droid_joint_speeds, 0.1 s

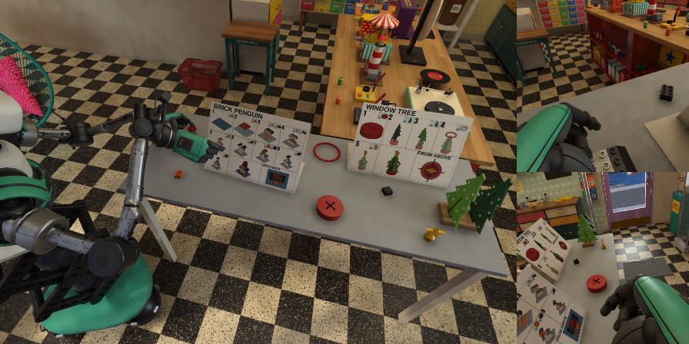R joints 78 58 -34 110 -143 98 -71, 609 -348 335, 68 24 -70, 34 -94 0, 29, tips 15 16 124, 15 77 125, 7 43 74, -10 40 66, -21 39 60. L joints 58 15 -41 89 13 -75 82, 677 27 96, 29 -47 -83, -87 -50 -2, 64, tips 15 7 125, 15 -100 125, 6 -43 74, -9 -40 66, -21 -39 60. Torso joints 190. Base. Camera 320 -923 929, 42 51 -75, 78 -63 1

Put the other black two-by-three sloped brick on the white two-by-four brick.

[-0.02, 0.01, 0.00, 0.01, 0.00, -0.01, 0.01, 0.70, 0.000, 0.000, 0.000, 0.000, 0.000, 0.000, 0.000, 0.000, 0.000, 0.000, 0.000, 0.000, 0.000, 0.000, 0.000, -0.55, 0.67, 0.21, 0.86, 0.16, 0.05, 0.23, 0.33, 0.000, 0.000, 0.000, 0.000, 0.000, 0.000, 0.000, 0.000, 0.000, 0.000, 0.000, 0.000, 0.000, 0.000, 0.000, 0.004, 0.000, 0.000, 0.00]
